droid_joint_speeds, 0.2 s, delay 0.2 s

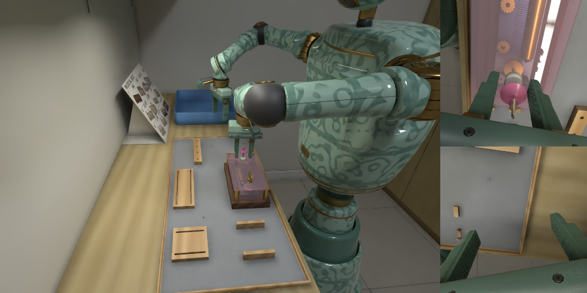R joints 113 68 -123 119 111 -85 54, 398 -334 139, 0 0 -100, 34 -94 0, 88. L joints 92 1 -106 101 109 -89 32, 346 -59 100, 0 0 -100, 99 -11 0, 36. Torso joints 339. Base. Camera 528 703 570, -11 -86 -49, -99 11 3

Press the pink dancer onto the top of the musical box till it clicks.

[0.00, -0.01, 0.00, 0.00, 0.00, 0.00, 0.00, 0.20, 0.40, 0.08, 0.20, 0.19, 0.47, -0.16, 0.06, 0.67, 0.000, 0.000, 0.000, 0.00]
